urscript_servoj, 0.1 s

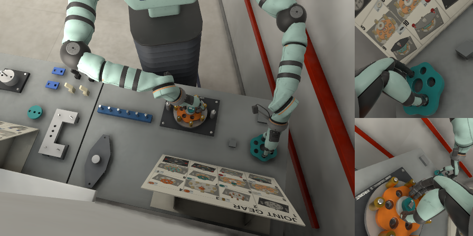R joints 83 33 -84 88 97 -45 8, 481 50 49, 0 -1 -100, 26 96 -1, 37, tips 13 14 104, 20 64 106, 6 64 105. L joints 70 52 -75 59 91 -42 24, 666 295 24, 0 0 -100, -97 23 0, 27, tips 13 -12 105, 13 -68 105, 5 -36 57. Torso joints 269. Base. Camera 851 -31 924, -36 2 -93, 13 99 -3
servoj([1.4455, 0.5815, -1.4729, 1.5366, 1.6930, -0.7932, 0.1418]) # right
rq_move(137) # right
set_thumb([0.013, 0.014, 0.104]) # right
set_index([0.020, 0.064, 0.106]) # right
set_middle([0.006, 0.064, 0.105]) # right
servoj([1.2290, 0.9015, -1.3136, 1.0315, 1.5852, -0.7325, 0.4267]) # left
rq_move(168) # left
set_thumb([0.013, -0.012, 0.105]) # left
set_index([0.013, -0.068, 0.105]) # left
set_middle([0.005, -0.036, 0.057]) # left
set_torso([0.269])
set_base([0.000, 0.000, 0.0000])

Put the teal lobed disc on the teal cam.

servoj([1.4679, 0.6037, -1.4720, 1.5686, 1.6897, -0.8033, 0.1889]) # right
rq_move(160) # right
set_thumb([0.013, 0.018, 0.104]) # right
set_index([0.020, 0.058, 0.106]) # right
set_middle([0.006, 0.060, 0.105]) # right
servoj([1.2547, 0.9324, -1.3378, 1.0831, 1.6004, -0.7420, 0.4437]) # left
rq_move(215) # left
set_thumb([0.013, -0.018, 0.104]) # left
set_index([0.013, -0.060, 0.105]) # left
set_base([0.000, 0.000, -0.0001])
